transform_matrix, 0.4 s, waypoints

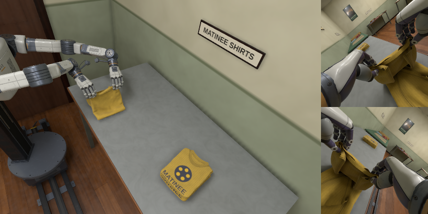R 576 -60 161, 25 -20 -95, 59 -75 31, 3, tips 16 40 122, 21 58 125, 4 59 124, -13 55 122, -27 57 109. L 707 5 163, 1 -32 -95, -22 92 -31, 3, tips 16 -41 122, 21 -59 125, 4 -59 125, -13 -55 122, -28 -57 110. Base. Camera 806 -1032 1026, 15 69 -71, 99 -14 8
right matrix: 0.768 0.589 0.250 0.576 0.636 -0.746 -0.198 -0.060 0.070 0.311 -0.948 0.161; gripper: 0.003; thumb: 0.016 0.040 0.122; index: 0.021 0.058 0.125; middle: 0.004 0.059 0.124; ring: -0.013 0.055 0.122; little: -0.027 0.057 0.109
left matrix: -0.976 -0.217 0.006 0.707 -0.208 0.924 -0.320 0.005 0.064 -0.314 -0.947 0.163; gripper: 0.003; thumb: 0.016 -0.041 0.122; index: 0.021 -0.059 0.125; middle: 0.004 -0.059 0.125; ring: -0.013 -0.055 0.122; little: -0.028 -0.057 0.110
base: 0.000 0.000 0.000

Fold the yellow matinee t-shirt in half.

right matrix: 0.769 0.596 0.231 0.563 0.635 -0.752 -0.174 -0.035 0.070 0.281 -0.957 0.144; gripper: 0.000; thumb: 0.017 0.047 0.120; index: 0.020 0.053 0.123; middle: 0.004 0.057 0.123
left matrix: -0.974 -0.225 -0.014 0.696 -0.211 0.932 -0.294 0.030 0.079 -0.284 -0.956 0.145; gripper: 0.000; thumb: 0.016 -0.049 0.119; index: 0.020 -0.052 0.123; middle: 0.004 -0.057 0.124
